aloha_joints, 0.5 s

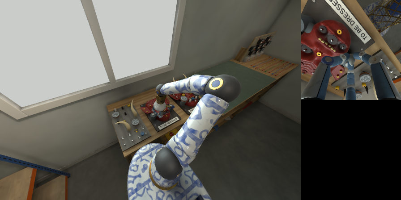R joints -96 -40 -111 124 -50 52 -91, 384 -175 962, 0 1 -100, -27 96 1, 12, tips 0 -12 146, 13 7 146, -13 7 146. Torso joints 587. Base. Camera 10 112 1612, 60 -34 -72, -49 -87 0
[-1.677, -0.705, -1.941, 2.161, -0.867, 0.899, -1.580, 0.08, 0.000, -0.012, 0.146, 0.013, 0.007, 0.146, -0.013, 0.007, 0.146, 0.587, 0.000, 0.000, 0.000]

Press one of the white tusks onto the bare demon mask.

[-1.669, -0.747, -1.979, 2.094, -0.905, 0.922, -1.631, 0.00, 0.000, 0.000, 0.140, -0.002, -0.001, 0.137, 0.002, -0.001, 0.137, 0.587, 0.000, 0.000, 0.000]
